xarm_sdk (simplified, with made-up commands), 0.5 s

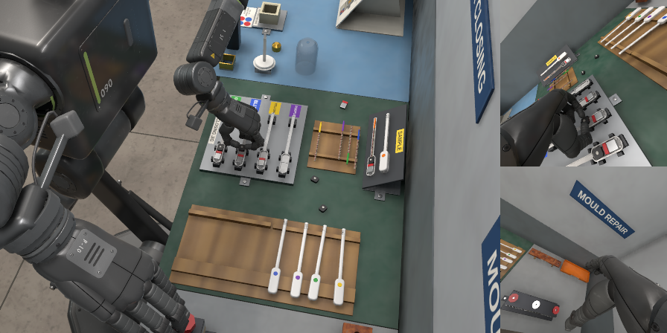R 310 -383 494, 0 0 -100, 100 0 0, 96, tips 15 -12 123, 21 106 124, 4 106 125, -13 107 122, -28 104 102. L 206 211 27, 0 0 -100, -98 -19 0, 3, tips 18 -33 106, 19 -58 108, 6 -45 64, -10 -42 58, -22 -42 52. Base. Camera 532 -590 1102, -22 56 -80, 93 36 0
right.set_servo_cartesian([310.2, -382.9, 494.2, -180.0, -0.2, 90.0])
right.set_gripper_position(850)
right.move_thumb(14.9, -12.0, 123.1)
right.move_index(21.1, 105.6, 124.2)
right.move_middle(3.9, 106.3, 125.3)
right.move_ring(-12.5, 106.7, 121.6)
right.move_little(-28.2, 104.4, 102.2)
left.set_servo_cartesian([205.9, 210.5, 27.5, 179.9, -0.1, -79.1])
left.set_gripper_position(29)
left.move_thumb(17.7, -33.2, 106.4)
left.move_index(18.8, -58.3, 107.9)
left.move_middle(6.0, -44.6, 64.4)
left.move_ring(-10.3, -41.5, 57.5)
left.move_little(-21.8, -41.5, 52.0)
base.move(0.0, 0.0, 0.0)

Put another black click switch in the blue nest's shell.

right.set_servo_cartesian([310.1, -382.9, 494.2, -179.9, -0.2, 90.0])
left.set_servo_cartesian([206.0, 211.4, 18.0, 180.0, -0.1, -78.6])
left.set_gripper_position(5)
left.move_thumb(18.3, -35.9, 105.2)
left.move_index(19.5, -54.6, 106.6)
left.move_middle(6.0, -44.7, 64.4)
left.move_ring(-10.4, -41.7, 57.5)
left.move_little(-21.2, -40.7, 52.4)
base.move(-0.1, 0.0, 0.0)
